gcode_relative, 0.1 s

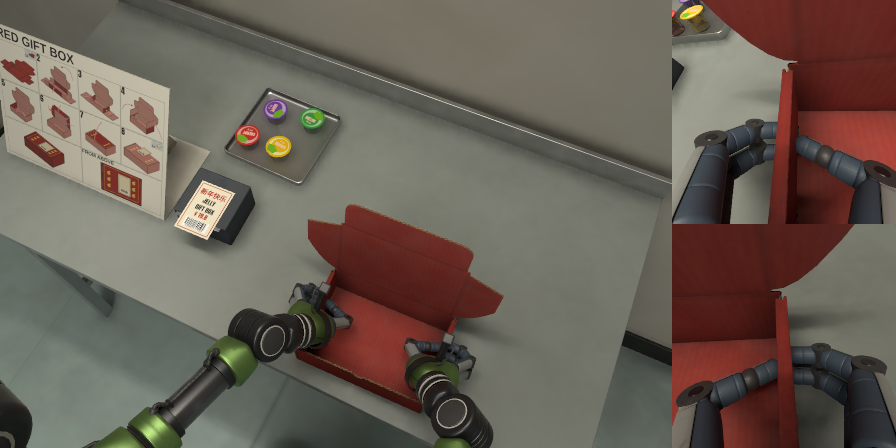R 504 -126 25, 71 -3 -71, 2 -100 7, 5, tips 0 -11 126, 12 11 128, -12 11 128. L 497 123 25, 69 17 -70, 1 -97 -23, 5, tips 0 18 127, 12 -5 131, -12 -2 130. Base. Camera 145 -101 1147, 40 21 -89, 42 -91 -2

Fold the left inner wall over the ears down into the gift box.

T1 G91 G1 X-0.1 Y-0.5 Z-0.6 A-2.4 B0.2 C0.2 S0.0
T2 G91 G1 X0.0 Y0.0 Z0.0 A0.0 B0.0 C0.0 S0.2
